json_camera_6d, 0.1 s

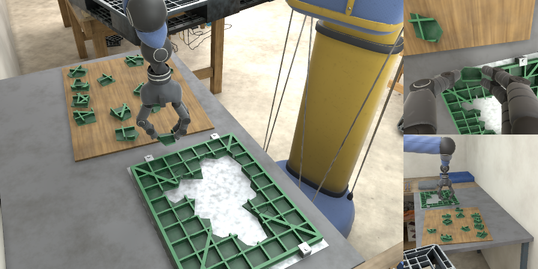R -106 -9 1031, 1 76 65, 99 -12 12, 43, tips 0 -33 176, 15 32 178, -15 32 178. Base. Camera 754, 0 -76 -65
{"arm": {"position": [-0.106, -0.009, 1.031], "rotation": [-0.170, -0.641, 0.748, 0.985, -0.122, 0.120], "gripper": 0.043, "thumb": [0.000, -0.033, 0.176], "index": [0.015, 0.032, 0.178], "middle": [-0.015, 0.032, 0.178]}, "base": [0.000, 0.000, 0.000]}

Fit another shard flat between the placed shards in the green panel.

{"arm": {"position": [-0.099, 0.024, 0.991], "rotation": [-0.247, -0.625, 0.741, 0.969, -0.164, 0.185], "gripper": 0.028, "thumb": [0.000, -0.024, 0.174], "index": [0.015, 0.025, 0.176], "middle": [-0.015, 0.025, 0.176]}, "base": [0.000, 0.000, 0.000]}
